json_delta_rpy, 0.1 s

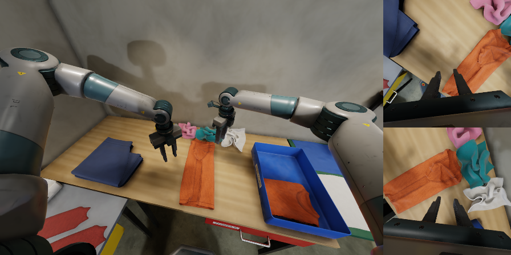R 660 -60 157, 0 1 -100, 82 -57 -1, 41. L 500 182 158, 0 0 -100, 71 -71 0, 40. Base. Camera 140 15 675, 75 12 -65, 16 -99 0

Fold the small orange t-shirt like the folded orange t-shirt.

{"right": {"position": {"x": 2.4, "y": 1.0, "z": -2.6}, "rotation": {"roll": 0.9, "pitch": -0.4, "yaw": 2.2}}, "left": {"position": {"x": 8.5, "y": -3.2, "z": -3.2}, "rotation": {"roll": -0.8, "pitch": 0.2, "yaw": 2.7}}}
